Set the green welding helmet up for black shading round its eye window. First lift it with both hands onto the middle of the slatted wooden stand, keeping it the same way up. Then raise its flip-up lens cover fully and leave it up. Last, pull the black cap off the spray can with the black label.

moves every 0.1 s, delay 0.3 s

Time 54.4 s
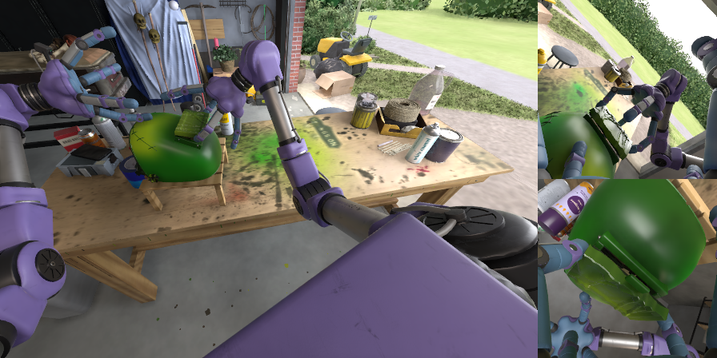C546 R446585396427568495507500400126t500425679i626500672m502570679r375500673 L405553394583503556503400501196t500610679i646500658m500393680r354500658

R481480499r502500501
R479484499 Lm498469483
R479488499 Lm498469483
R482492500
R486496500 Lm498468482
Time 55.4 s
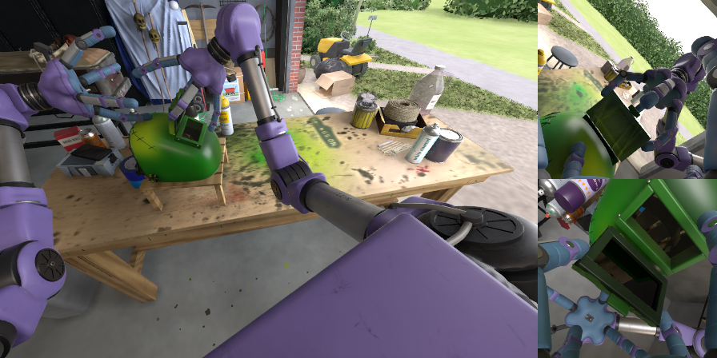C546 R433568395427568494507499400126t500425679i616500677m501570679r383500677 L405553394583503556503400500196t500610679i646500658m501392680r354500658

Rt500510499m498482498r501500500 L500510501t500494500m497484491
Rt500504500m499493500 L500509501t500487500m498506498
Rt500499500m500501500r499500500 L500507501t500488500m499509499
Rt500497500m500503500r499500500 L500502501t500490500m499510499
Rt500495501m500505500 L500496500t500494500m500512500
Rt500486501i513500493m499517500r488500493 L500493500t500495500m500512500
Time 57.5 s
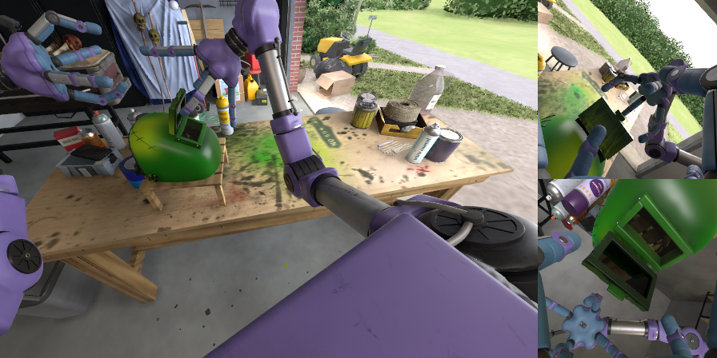C546 R444564397426567494507500400155t500413679i644500659m500588679r356500660 L399540390583504556503400502101t500564679i646500658m500443679r354500658

R502512512502495499500t500512500m500489500r498500498 L500498500502500506500t500499501i502500498m500493501r499500499
R506518523503493499500m500489500 L499496500503501511500i503500498r496500496
R513520535503494500500t500505500m500489500 L498495500504501517500r495500496
R517517544501498502500t500503500m500488500 L497494499504501520500m500497501r495500496
R516509548498506505500t500504500m500488500 L498493499504502521500r497500497
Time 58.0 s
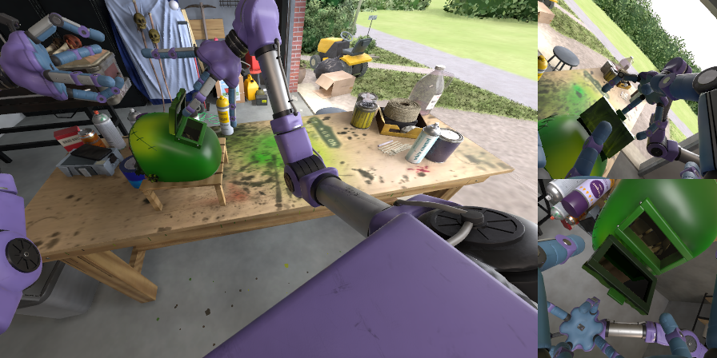C546 R444566399427568493510501401140t500421679i643500660m500581679r357500660 L399540391583506556507400501081t500553678i644500658m500452677r358500661

R510504550496513508500t500506500m500488500 L497492499504502521500
R501503551495518511500t500510500m500488500 L496491499504502521500
R492507550495520512500t500511500m500495500 L495491499504502521500r497500497
R484513547496520512500t500512500m500495500 L495491499503502521500
R479520543497520511500t500503499m500495499 L495489498503502522500
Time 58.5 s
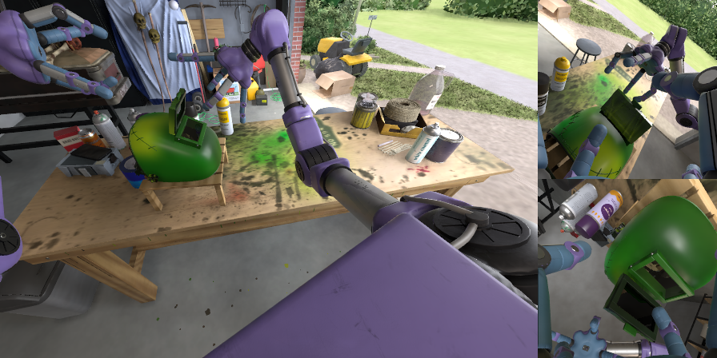C546 R450573421423563493509500400116t500428679i643500660m500564679r357500661 L398538390578529555539408493092t500556679i646500657m500444679r356500659

R476526539499519509500t500511497i500500499m500479495r499500499 L495488498502502522500
R475531535501517507500t500504499i503500497m500495499r497500497 L494487498502502521500
R474534531502515506500t500514497i501500499m500485496r499500499 L494486498502502521500
R475537526503514505500t500499501m500510502r495500496 L495484497503502521500
R476539522504513503500i503500497 L495482495502503521500
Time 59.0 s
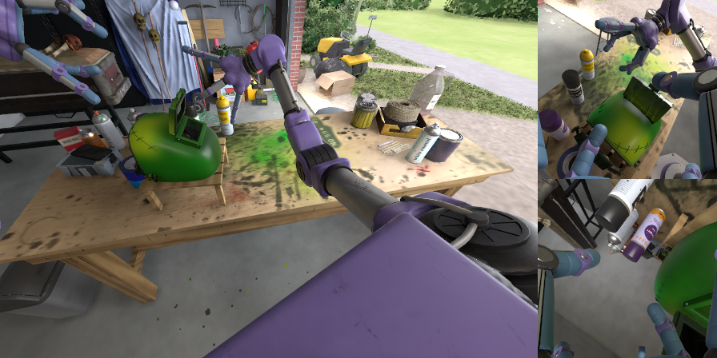C546 R441580445414548515478490403089t500442678i642500661m500551678r358500661 L395534389564553555570430485092t500556679i646500657m500444679r357500660

R478538516505511502500t500494502i505500496 L493480494502503522500
R479535511505509501500 L492479493502503522500
R482532508505508500500 L492478492502502521500
R483529505504507499500i505500496 L490476490502503521500
R486524503504505499500 L489477489501503520500
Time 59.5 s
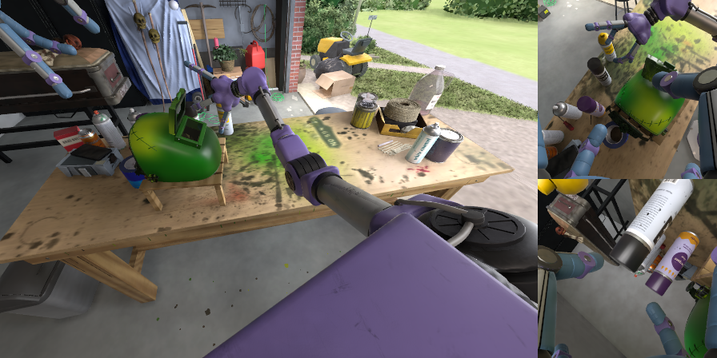C546 R429599458416541535459493409087t500446678i640500663m500553678r354500658 L390526387543572555590462479092t500556679i646500657m500444679r357500660

R489518501503504499500i502500498 L491480490500502516500
R494512501 L494486493500501511500
R497506500501502500500
L499499499
hold
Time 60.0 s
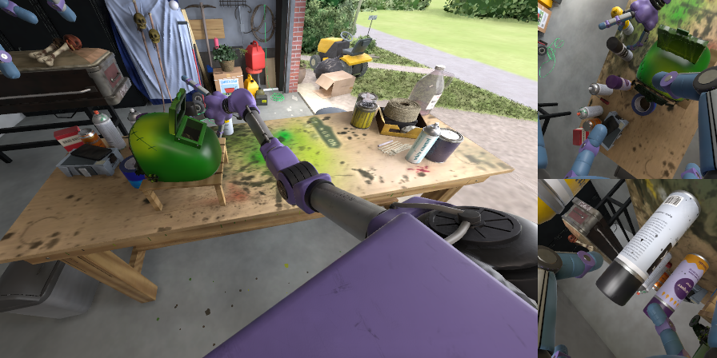C546 R422613462420539545451499413089t500445679i646500658m500555678r354500657 L385515382519581555596496473092t500556679i646500657m500444679r357500660

hold
R495502501500501500500
R489505502500502500500
R484508504500503500500
R483509505500504500500
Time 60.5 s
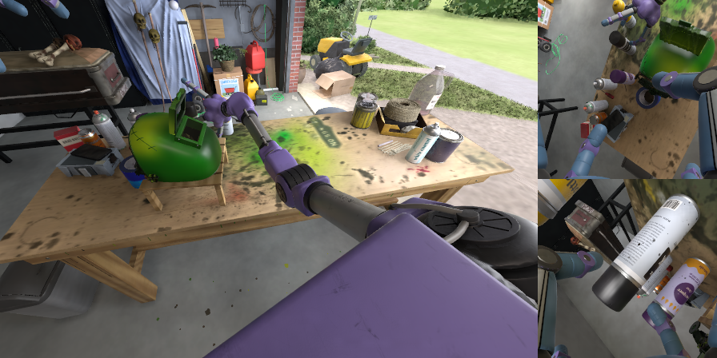C546 R421614462421539547449500414089t500445679i646500658m500555678r354500657 L384513381516582555596500473092t500556679i646500657m500444679r357500660

R484508505
R487507506
R488506507
R488506507
R490505506
